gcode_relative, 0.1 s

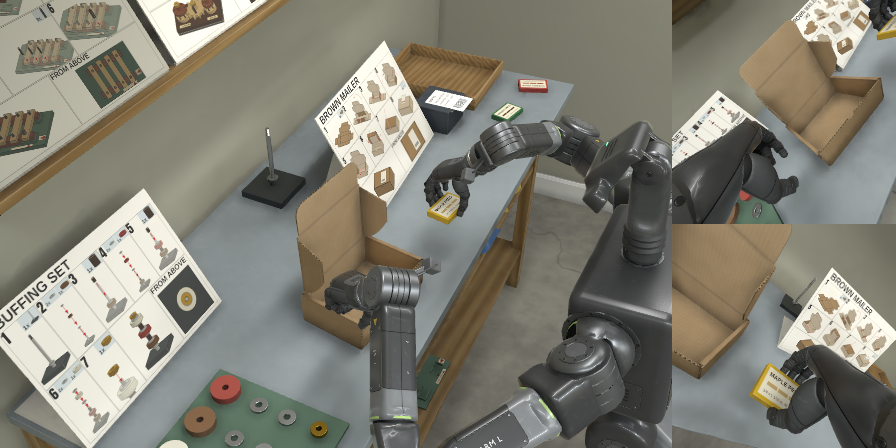R 459 -179 136, 1 0 -100, 100 -8 1, 49, tips 15 14 124, 21 78 125, 4 78 125, -13 78 121, -28 74 109. L 458 220 158, 13 -6 -99, -90 41 -14, 18, tips 15 -24 125, 15 -70 126, 6 -44 74, -10 -40 66, -22 -39 60. Base. Camera -55 1043 1177, 43 -64 -64, -85 -52 -4

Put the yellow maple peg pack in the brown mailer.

T1 G91 G1 X-0.4 Y23.2 Z1.0 A0.0 B0.0 C0.0 S34.8
T2 G91 G1 X0.0 Y0.4 Z-0.1
